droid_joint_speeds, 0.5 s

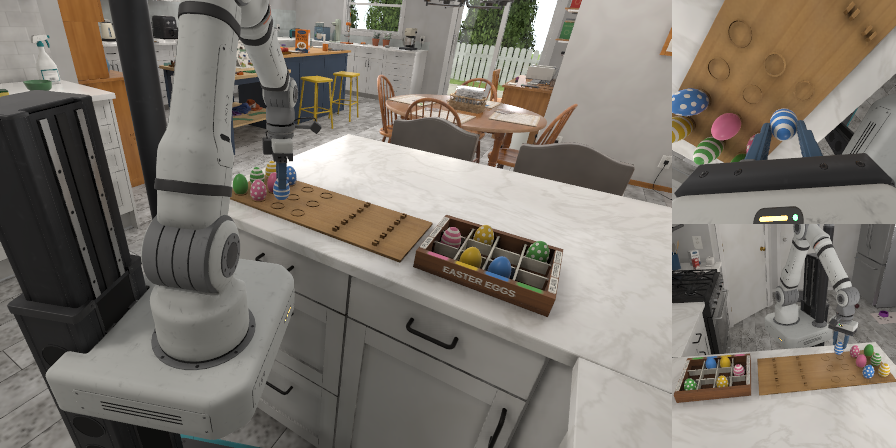R joints -90 18 114 0 48 68, 59 459 84, 0 0 -100, 38 -93 0, 36. Torso joints 508. Base. Camera 322 -434 475, -11 87 -48, 99 15 6

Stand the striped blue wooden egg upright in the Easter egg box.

[0.49, -0.12, 0.07, 0.00, 0.04, -0.48, 0.70, 0.000, 0.000, 0.000, 0.000]
